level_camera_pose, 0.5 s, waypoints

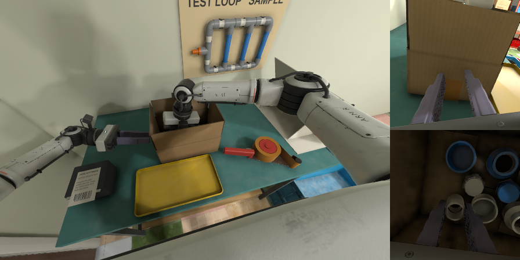R -78 487 327, -19 98 -10, 95 21 25, 32. L -207 451 335, 96 24 16, 24 -32 -92, 35. Base. Head -14 50. Camera 1338, 0 77 64, 100 0 0
R480622332481598490595521525032 L448613334596524516524468408035 B500500500 E500500

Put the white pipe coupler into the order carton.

R480622332481598490595521525043
